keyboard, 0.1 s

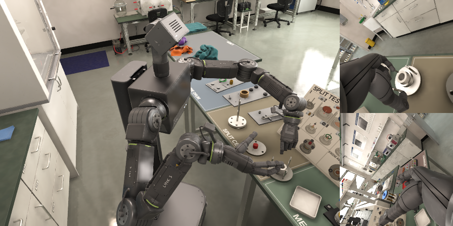R 216 443 404, 91 -5 40, 40 27 -88, 81, tips 13 -10 103, 18 89 104, 3 90 105, -11 90 102, -24 88 86. L 428 741 676, 1 100 1, 41 -1 91, 35, tips 13 -8 94, 13 -72 97, 5 -37 62, -8 -34 55, -18 -33 50. Base. Camera 852, -5 60 80, 100 8 0

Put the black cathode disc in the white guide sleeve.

L> d1 w24 q5 x10 thumb 0 1 1 index 0 -1 1
